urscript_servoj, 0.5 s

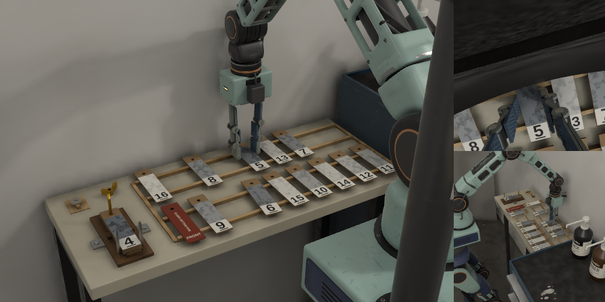R joints 3 47 0 89 -1 44 -2, 584 -25 30, 0 -1 -100, 0 -100 1, 35. Torso joints 396. Base. Camera -452 579 738, 76 -41 -51, -48 -88 -1
servoj([0.0463, 0.8272, 0.0062, 1.5507, -0.0158, 0.7657, -0.0290])
rq_move(190)
set_torso([0.396])
set_base([0.000, 0.000, 0.0000])

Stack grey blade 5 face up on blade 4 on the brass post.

servoj([-0.0360, 0.7124, 0.0060, 1.6236, -0.0138, 0.8083, 0.0517])
rq_move(207)
